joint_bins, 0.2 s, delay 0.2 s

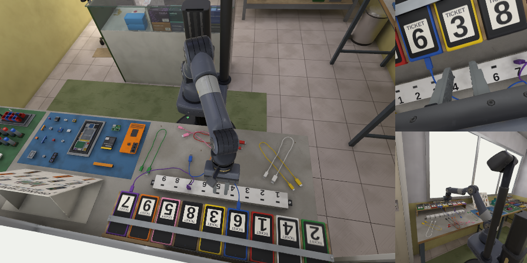R joints -20 45 52 -8 65 24, 668 194 164, 34 -1 -94, -2 -100 1, 28. Torso joints 463. Base. Camera 894 206 908, -52 -14 -84, -14 99 -8

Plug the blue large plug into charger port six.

128 128 128 128 128 128 64 128 128 121 128
